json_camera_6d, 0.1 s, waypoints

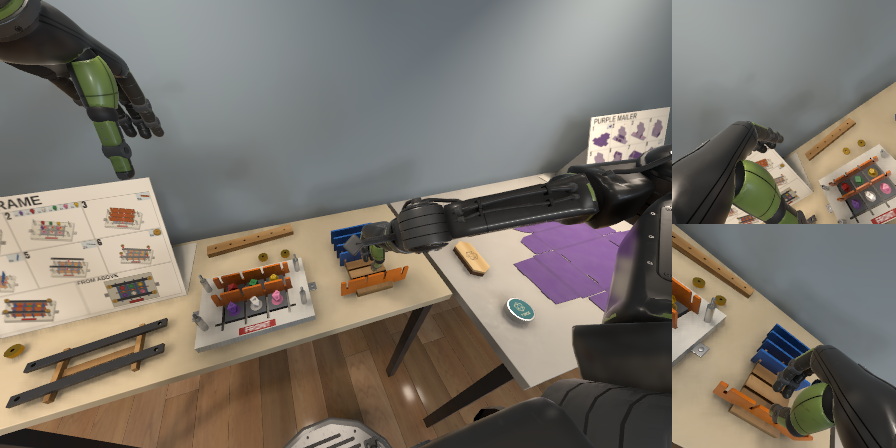R 83 87 549, -1 74 67, -29 -64 71, 13, tips 15 33 125, 23 61 126, 7 60 125, -10 40 66, -21 39 59. L -245 -98 293, 0 74 68, 29 65 -71, 96, tips 15 12 123, 21 -106 124, 4 -106 125, -13 -107 122, -28 -104 102. Base. Camera 551, 0 -74 -68
{"right": {"position": [0.083, 0.087, 0.549], "rotation": [-0.958, 0.188, -0.217, -0.287, -0.641, 0.712], "gripper": 0.013, "thumb": [0.015, 0.033, 0.125], "index": [0.023, 0.061, 0.126], "middle": [0.007, 0.060, 0.125], "ring": [-0.010, 0.040, 0.066], "little": [-0.021, 0.039, 0.059]}, "left": {"position": [-0.245, -0.098, 0.293], "rotation": [0.956, -0.199, 0.216, 0.293, 0.645, -0.705], "gripper": 0.096, "thumb": [0.015, 0.012, 0.123], "index": [0.021, -0.106, 0.124], "middle": [0.004, -0.106, 0.125], "ring": [-0.013, -0.107, 0.122], "little": [-0.028, -0.104, 0.102]}, "base": [0.000, 0.000, 0.000]}

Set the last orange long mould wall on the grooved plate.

{"right": {"position": [0.102, 0.100, 0.564], "rotation": [-0.958, 0.189, -0.214, -0.286, -0.639, 0.714], "gripper": 0.013, "thumb": [0.015, 0.033, 0.125], "index": [0.024, 0.060, 0.126], "middle": [0.007, 0.061, 0.125], "ring": [-0.010, 0.040, 0.066], "little": [-0.021, 0.039, 0.059]}, "left": {"position": [-0.245, -0.098, 0.294], "rotation": [0.956, -0.199, 0.216, 0.293, 0.646, -0.705], "gripper": 0.096, "thumb": [0.015, 0.012, 0.123], "index": [0.021, -0.106, 0.124], "middle": [0.004, -0.106, 0.125], "ring": [-0.013, -0.107, 0.122], "little": [-0.028, -0.104, 0.102]}, "base": [0.000, 0.000, 0.000]}
